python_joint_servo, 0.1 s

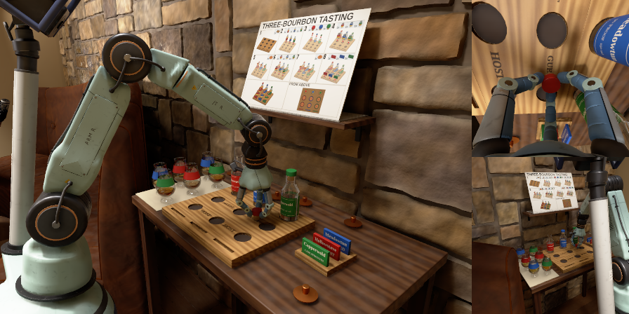R joints 20 12 105 13 49 -3, 438 -135 58, 10 7 -99, 90 -43 6, 25, tips 0 -20 146, 18 11 146, -17 10 146. Torso joints 157. Base. Camera -148 -772 486, 60 75 -29, 78 -63 -1
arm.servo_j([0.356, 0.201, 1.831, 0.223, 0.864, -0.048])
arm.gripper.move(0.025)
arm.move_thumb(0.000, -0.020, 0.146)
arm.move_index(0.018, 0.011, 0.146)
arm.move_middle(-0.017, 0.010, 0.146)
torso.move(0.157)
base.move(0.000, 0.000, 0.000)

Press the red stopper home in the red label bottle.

arm.servo_j([0.343, 0.159, 1.806, 0.207, 0.926, -0.014])
arm.gripper.move(0.010)
arm.move_thumb(0.000, -0.005, 0.139)
arm.move_index(0.000, 0.001, 0.137)
arm.move_middle(0.002, -0.001, 0.136)
